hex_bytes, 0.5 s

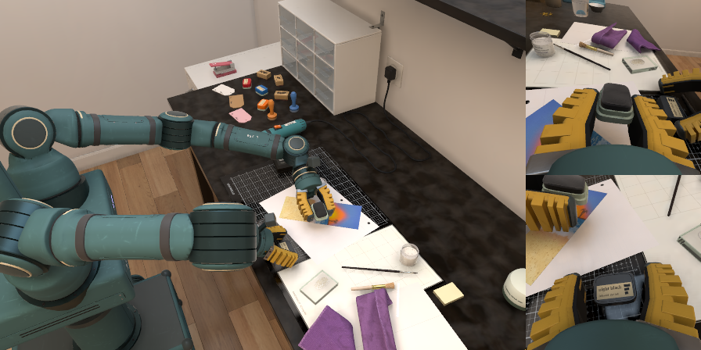R -18 846 684, 78 58 25, 31 0 -95, 61. L 70 810 758, 24 33 -91, -97 0 -25, 32. Camera 1631, -6 66 75, 100 9 0

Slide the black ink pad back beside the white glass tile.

8B68007A680D80681651D800800800800800800BDF
